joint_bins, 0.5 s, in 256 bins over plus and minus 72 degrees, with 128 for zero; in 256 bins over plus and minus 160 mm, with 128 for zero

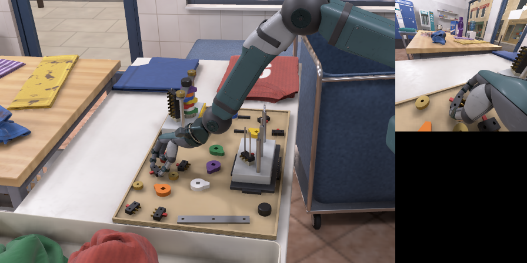R joints 49 63 88 -20 49, 537 -503 24, 56 4 -83, 7 -100 0, 20, tips 16 22 124, 15 71 126, 6 44 69. Torso joints 695. Base. Camera 932 547 805, -38 -77 -52, -88 48 -5

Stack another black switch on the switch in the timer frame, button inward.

128 111 121 189 60 14 128 127 129 128 130 128 128 128 124 128 128 128 128
